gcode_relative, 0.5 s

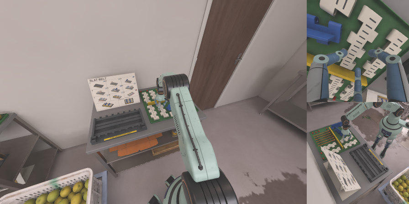R 514 -348 854, 0 0 -100, 39 92 0, 59, tips 0 -38 147, 32 19 146, -32 19 146. Base. Head -41 41. Camera 37 154 1514, 56 -49 -66, -66 -75 0

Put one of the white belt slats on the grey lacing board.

G91 G1 X-6.9 Y-4.9 Z-25.0 A0.0 B0.0 C-0.5 S59.2
